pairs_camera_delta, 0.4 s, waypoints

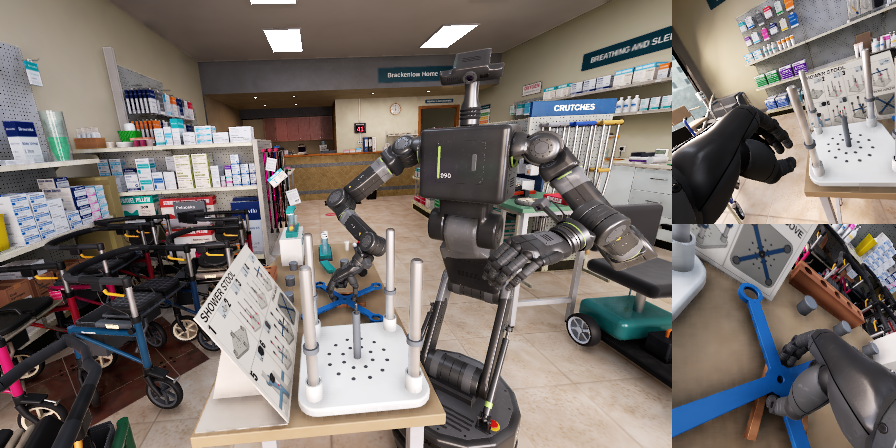R 27 260 1052, 4 96 26, -99 0 14, 51, tips 15 14 124, 24 79 125, 6 79 125, -10 40 66, -21 39 59. L 325 109 617, -51 78 35, 81 30 51, 11, tips 15 -34 125, 21 -60 125, 4 -60 125, -12 -61 122, -28 -63 110. Base. Camera 552, -4 -96 -26

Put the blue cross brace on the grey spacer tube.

R: position x=+0 y=+0 z=+0 grip=-21 thumb thumb_x=+1 thumb_y=+9 thumb_z=-1 index index_x=+0 index_y=-6 index_z=+0 middle middle_x=+0 middle_y=-6 middle_z=+0 ring ring_x=+0 ring_y=+0 ring_z=-1 little little_x=+0 little_y=+0 little_z=+0 | L: position x=+0 y=+0 z=+0 grip=+1 thumb thumb_x=+0 thumb_y=+1 thumb_z=+0 index index_x=+0 index_y=+0 index_z=+0 middle middle_x=+0 middle_y=+0 middle_z=+0 ring ring_x=+0 ring_y=-1 ring_z=+0 little little_x=+0 little_y=+0 little_z=+0 | base forward=+0 left=+0 turn_left=+0.0
